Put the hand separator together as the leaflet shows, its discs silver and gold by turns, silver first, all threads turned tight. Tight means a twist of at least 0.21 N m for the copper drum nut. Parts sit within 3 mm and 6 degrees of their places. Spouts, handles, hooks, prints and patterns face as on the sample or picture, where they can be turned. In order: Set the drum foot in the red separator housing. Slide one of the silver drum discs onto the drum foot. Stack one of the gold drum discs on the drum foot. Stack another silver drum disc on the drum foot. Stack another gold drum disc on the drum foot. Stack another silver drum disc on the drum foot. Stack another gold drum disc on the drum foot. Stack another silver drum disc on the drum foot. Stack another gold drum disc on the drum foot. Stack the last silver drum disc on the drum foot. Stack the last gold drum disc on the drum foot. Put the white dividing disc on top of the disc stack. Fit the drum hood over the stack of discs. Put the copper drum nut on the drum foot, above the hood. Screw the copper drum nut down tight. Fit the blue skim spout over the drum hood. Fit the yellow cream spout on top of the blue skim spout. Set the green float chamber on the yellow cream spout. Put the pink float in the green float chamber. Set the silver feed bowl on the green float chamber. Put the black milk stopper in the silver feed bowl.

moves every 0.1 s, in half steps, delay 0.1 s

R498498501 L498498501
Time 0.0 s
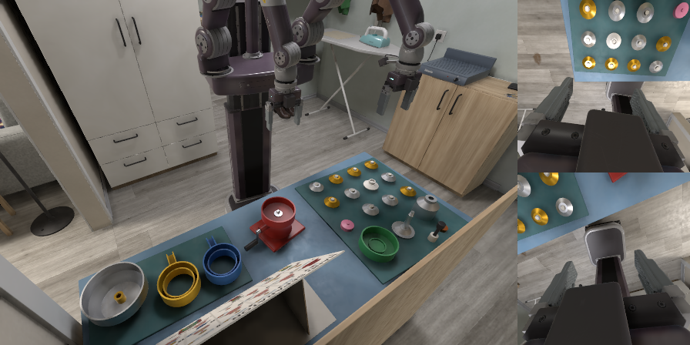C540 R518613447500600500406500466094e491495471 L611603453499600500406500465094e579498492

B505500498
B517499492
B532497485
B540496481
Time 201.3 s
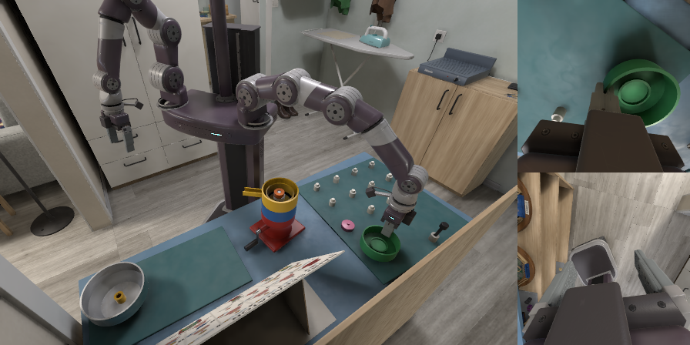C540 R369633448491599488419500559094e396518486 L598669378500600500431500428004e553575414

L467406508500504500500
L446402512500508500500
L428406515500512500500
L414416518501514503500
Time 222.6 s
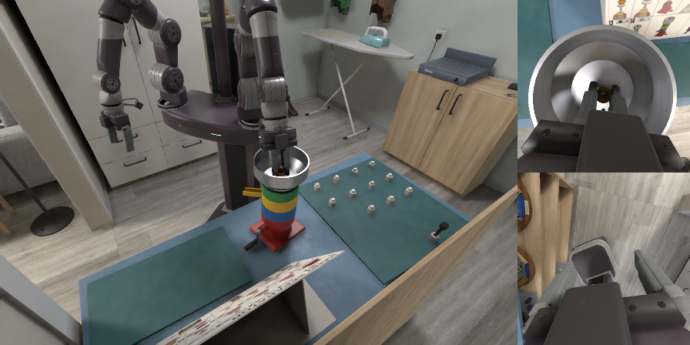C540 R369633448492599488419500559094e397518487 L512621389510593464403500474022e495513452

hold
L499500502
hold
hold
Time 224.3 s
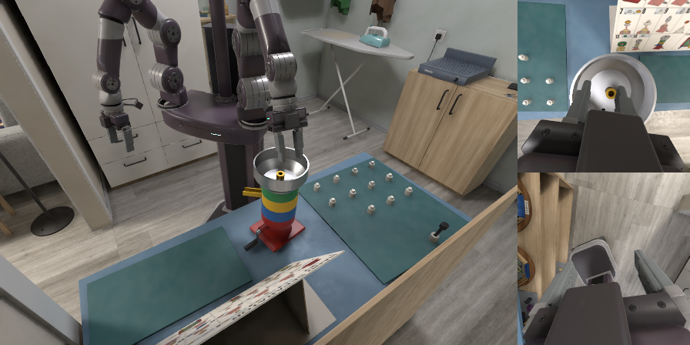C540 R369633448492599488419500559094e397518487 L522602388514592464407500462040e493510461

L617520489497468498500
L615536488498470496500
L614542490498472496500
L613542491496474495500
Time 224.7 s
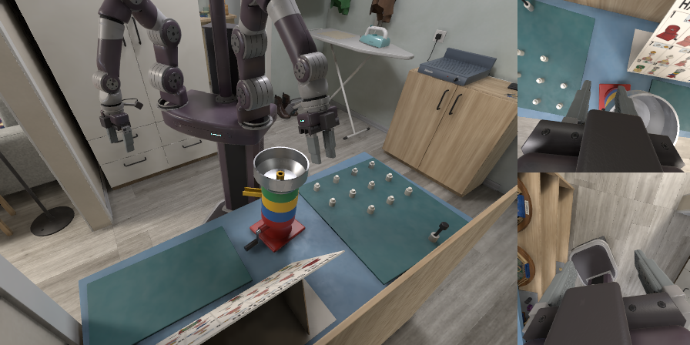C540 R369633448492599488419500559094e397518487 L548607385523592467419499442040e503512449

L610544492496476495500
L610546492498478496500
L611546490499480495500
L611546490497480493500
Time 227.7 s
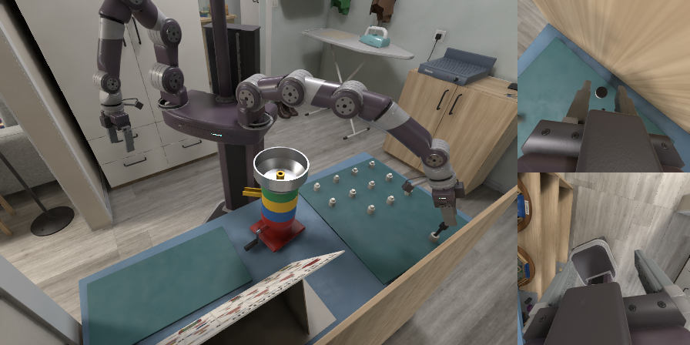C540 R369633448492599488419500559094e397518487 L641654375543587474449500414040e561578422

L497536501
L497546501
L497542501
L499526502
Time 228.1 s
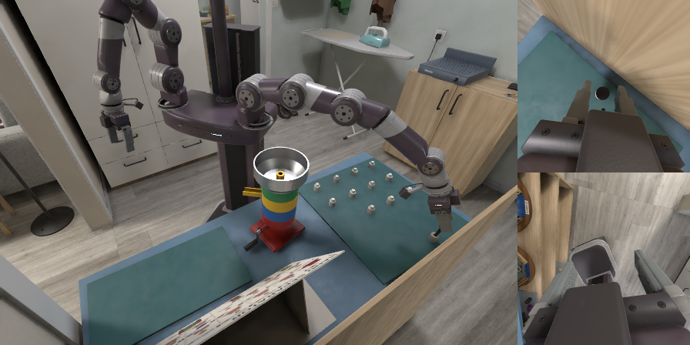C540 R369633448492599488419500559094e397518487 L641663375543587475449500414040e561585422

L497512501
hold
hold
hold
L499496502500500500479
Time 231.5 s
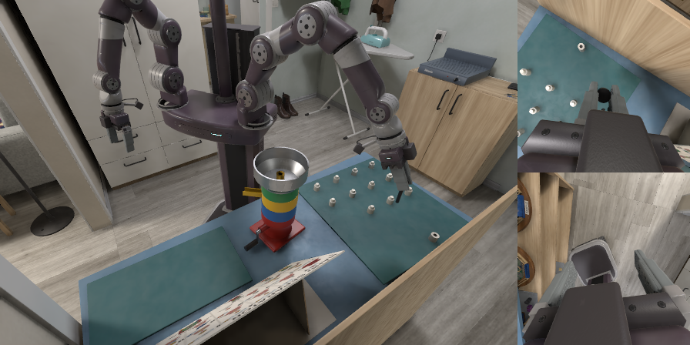C540 R369633448491599488419500559094e397518487 L591619381539586468436501423020e529527433

L403432509501512503500
L403432509501514503500
L400432510502516501500
L400432510502516501500
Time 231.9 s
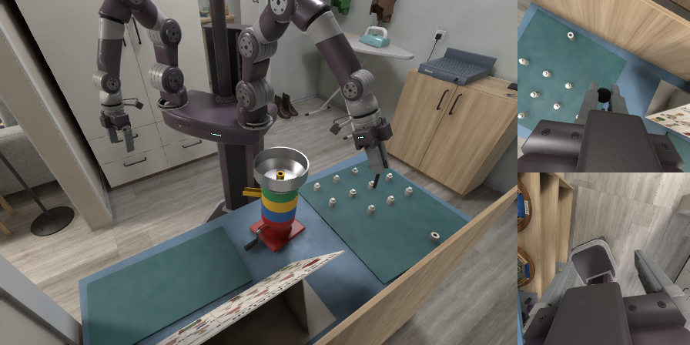C540 R369633448491599488419500559094e397518487 L571605383536586464429501430020e513517443

L400434510501518503500
L400436510501520503500
L399436509499520502500
L395446511500524500500
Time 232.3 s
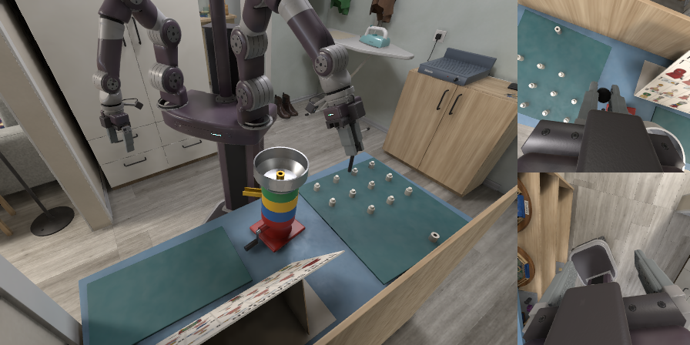C540 R369633448491599488419500559094e397518487 L554594385532586460421501438020e498511456

L389458510501528503500
L384474509501530503500
L382490510501532503500
L386508510501534503500
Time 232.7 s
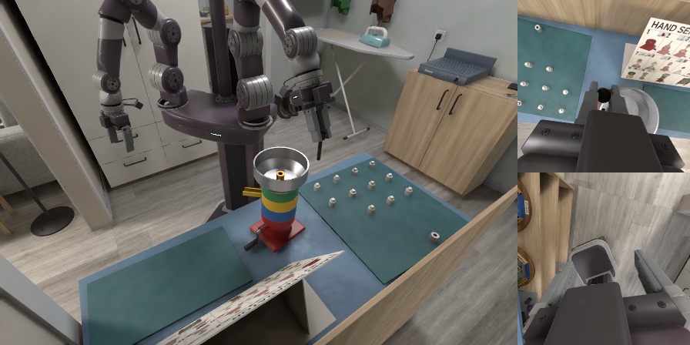C540 R369633448491599488419500559094e397518487 L530588387523586455411501455020e489510470

L394522508501534503500
L417526506501530503500
L441522504501522503500
L467514501
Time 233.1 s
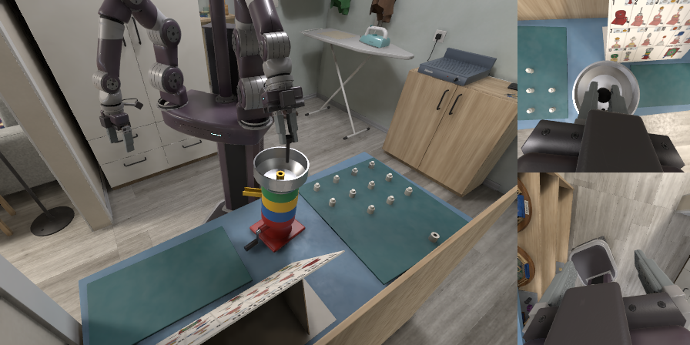C540 R369633448492599488419500559094e397518487 L513593389513586452404500474020e489510475

L486506501500504500500
L497500501500502500500
hold
hold
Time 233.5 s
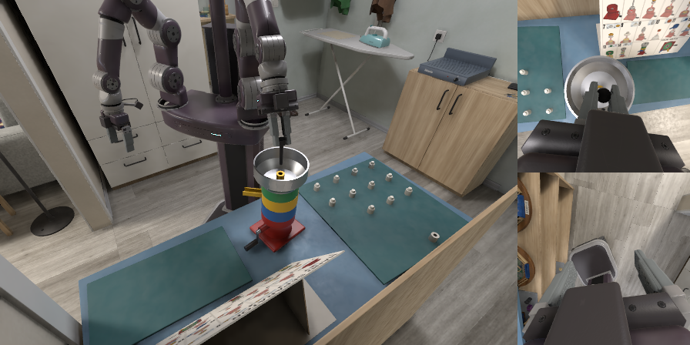C540 R369633448492599488419500559094e397518487 L512593389512586451403500476020e490509475

hold
hold
hold
L500500500
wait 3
L501508498504500500500
L501518498506500501500
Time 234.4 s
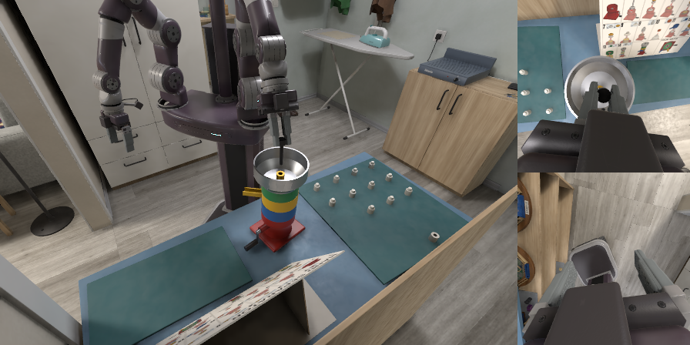C540 R369633448492599488419500559094e397518487 L512595388512587453403500476020e490509474

L501530498
L500538500
L500536500
L499526502
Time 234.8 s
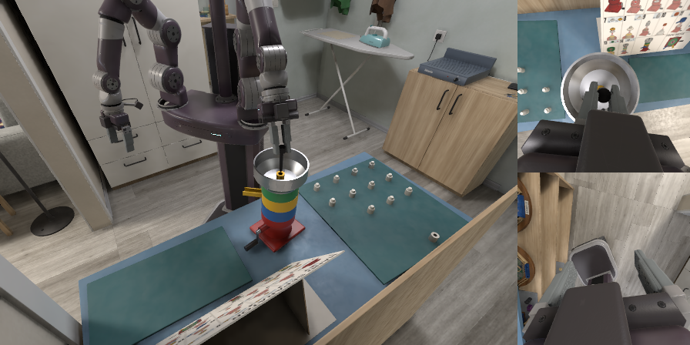C540 R369633448492599488419500559094e397518487 L512602388512588454403500476020e491509469

L499514502
hold
hold
hold
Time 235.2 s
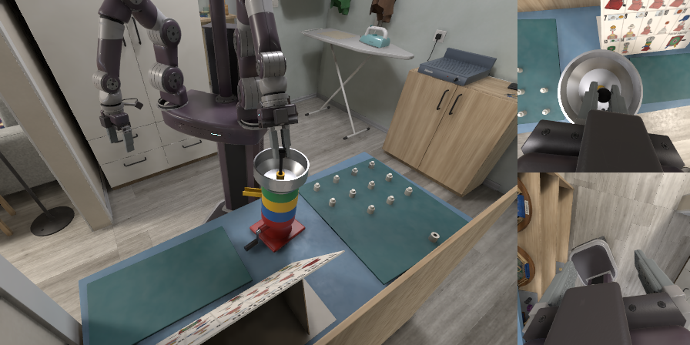C540 R369633448492599488419500559094e397518487 L512603388512588453403500476020e491509468

L500508500
L500514500
L500520500
L500522500
L501524498
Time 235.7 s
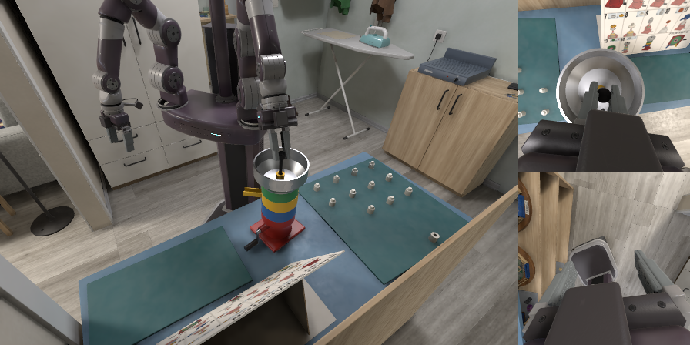C540 R369633448492599488419500559094e397518487 L512606388512588453403500476020e492509465

L501524498
L501520498
L501514498
L501516498
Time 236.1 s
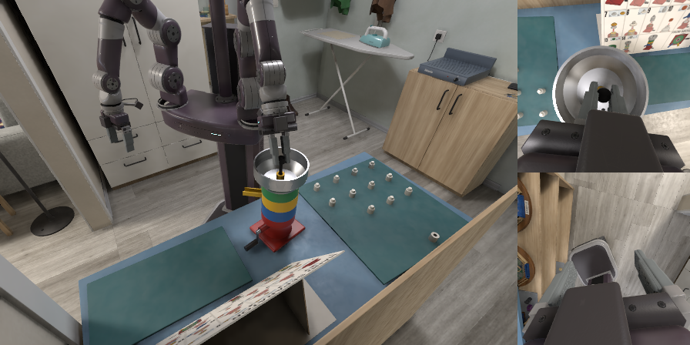C540 R368633448492599488419500559094e397518487 L512608388512587453403500476020e493509463

L501514498
L500508500
L501500503
hold
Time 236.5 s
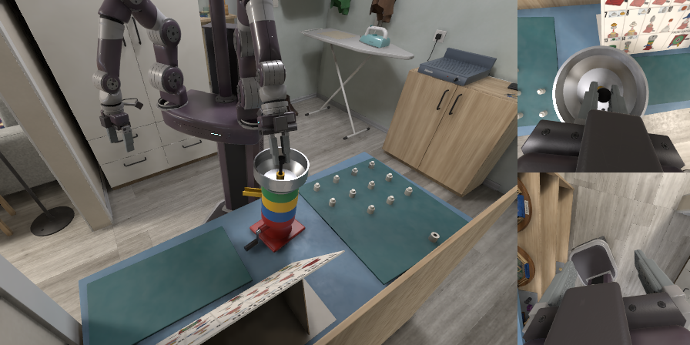C540 R369633448492599488419500559094e397518487 L512608388512587453403500476020e493509464

hold
hold
L500498500502500501520
hold
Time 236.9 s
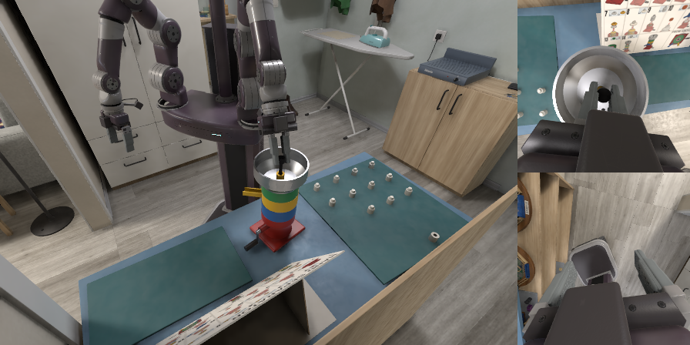C540 R369633448492599488419500559094e397518487 L512608388512588454403500476020e493509464

hold
hold
L499492502
L499482502
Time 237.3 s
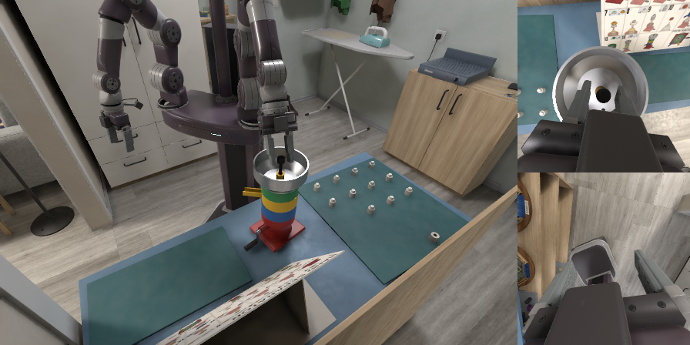C540 R369633448492599488419500559094e397518487 L512608388511588454403500475040e492509464

L500460500
L502432501
L501414503
L499408502
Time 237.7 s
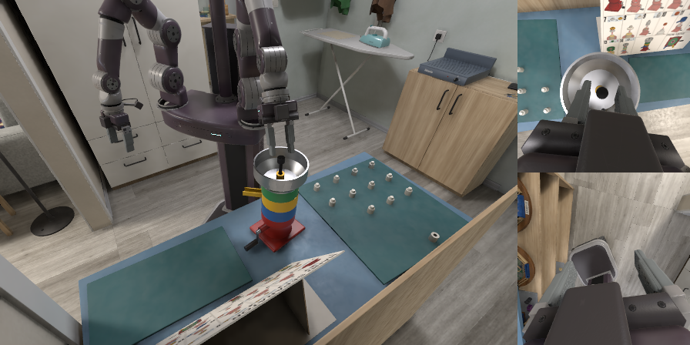C540 R369633448492599488419500559094e397518487 L512595388511588454403500475040e490509473

L500422500
L501446498
L501470498
L500488500
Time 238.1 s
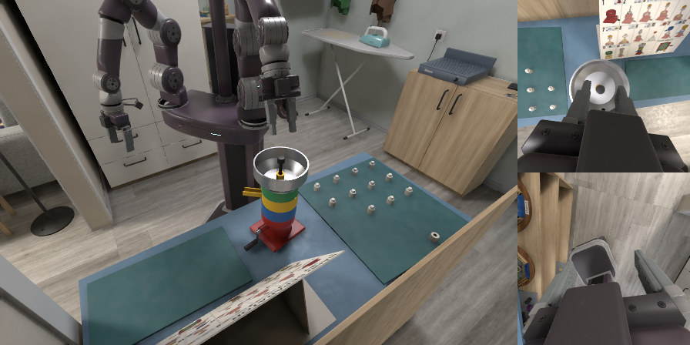C540 R369633448492599488419500559094e397518487 L512583388511588454403500476040e489510478

hold
hold
hold
hold
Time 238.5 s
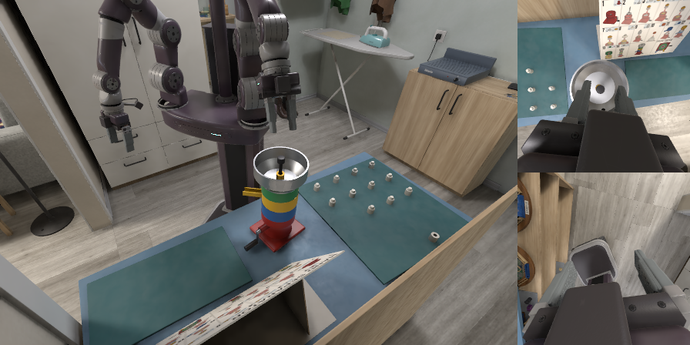C540 R369633448492599488419500559094e397518487 L512583388511588454403500476040e489510478

hold
hold
hold
hold
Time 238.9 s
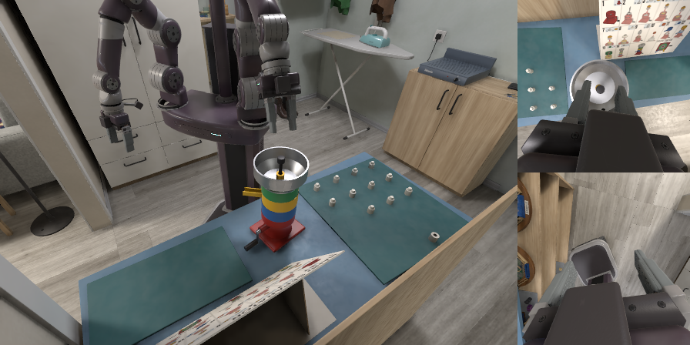C540 R369633448492599488419500559094e397518487 L512583388511588454403500476040e489510478

done
